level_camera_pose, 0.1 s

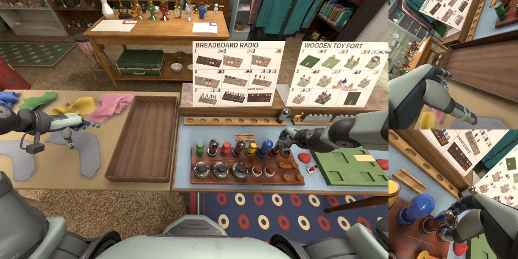R 368 520 312, 0 100 -1, 27 1 96, 33, tips 13 15 104, 20 61 105, 5 59 105, -8 36 47. L -370 421 282, 0 100 0, -52 0 -86, 61, tips 12 11 103, 13 -89 104, 5 -36 62, -9 -34 55. Base. Camera 1396, 1 80 59, 100 -1 0
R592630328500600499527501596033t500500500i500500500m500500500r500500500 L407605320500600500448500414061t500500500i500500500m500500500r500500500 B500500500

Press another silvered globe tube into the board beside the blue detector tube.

R592630328500600499527501596017t503533489i498483496m500485494r500499501 Li500499500
